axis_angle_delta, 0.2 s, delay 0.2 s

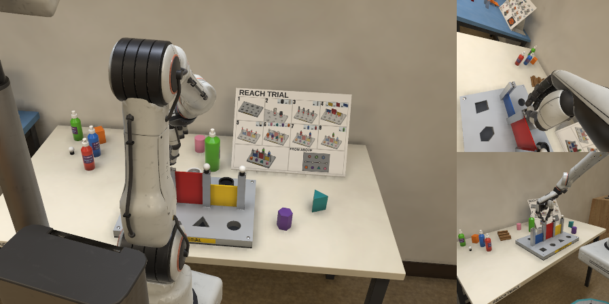R 524 175 973, 1 -1 -100, 61 79 0, 8, tips 21 50 176, 34 78 178, 8 80 178, -14 60 80, -31 59 72. Base. Camera -490 -313 1736, 80 24 -56, 30 -95 2

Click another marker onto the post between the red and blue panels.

position: 0.0 0.0 -0.5; rotation: 0.83 0.51 0.24 0.3; gripper: 0.0; thumb: 0.3 3.2 -1.2; index: -0.4 -1.6 -0.7; middle: -0.1 -1.7 -0.8; ring: 0.0 0.0 0.0; little: 0.1 0.0 0.0
base: 0.0 0.0 0.0
